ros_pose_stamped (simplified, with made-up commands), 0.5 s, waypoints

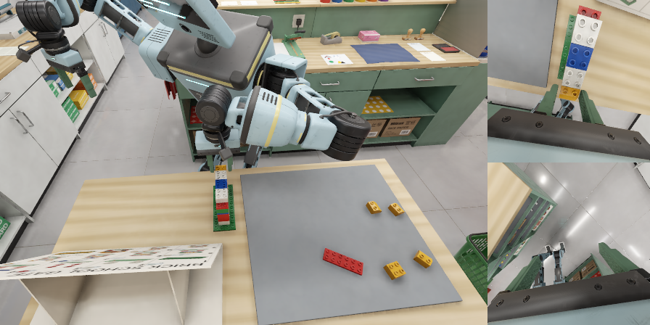R 434 -313 220, 0 0 -100, 0 -100 0, 110. L 421 217 112, 0 1 -100, 56 -83 0, 41. Base. Camera 789 495 625, -60 -33 -73, -49 87 0
right_pose: {position: {x: 0.4341, y: -0.3135, z: 0.2202}, orientation: {x: -1.000, y: 0.000, z: 0.000, w: 0.000}}
right_gripper: {position: 0.1100}
left_pose: {position: {x: 0.4214, y: 0.2166, z: 0.1121}, orientation: {x: -0.956, y: -0.294, z: -0.002, w: 0.002}}
left_gripper: {position: 0.0406}
base: {forward: 0.0000, left: 0.0000, turn_left: 0.000}

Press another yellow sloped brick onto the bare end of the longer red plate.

right_pose: {position: {x: 0.4342, y: -0.3134, z: 0.2201}, orientation: {x: -1.000, y: 0.000, z: 0.000, w: 0.000}}
left_pose: {position: {x: 0.4122, y: 0.2426, z: 0.1535}, orientation: {x: -0.941, y: -0.337, z: -0.002, w: 0.002}}
